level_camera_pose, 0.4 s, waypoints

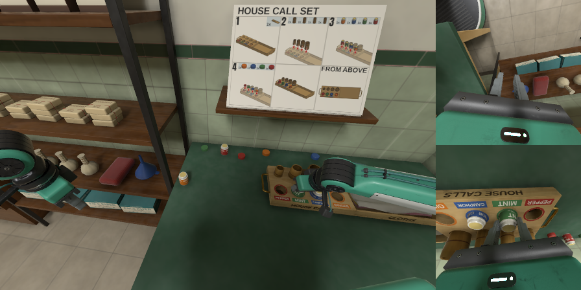R 312 532 376, -2 90 43, -100 0 -3, 37. L -389 416 249, -1 99 13, -88 -7 47, 24. Base. Head -8 40. Camera 1415, 0 64 76, 100 0 0
R578633344498590543400500497037 L403604312499599513412493547024 B500500500 E500500

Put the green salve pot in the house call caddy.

R578635344498590543400500497035
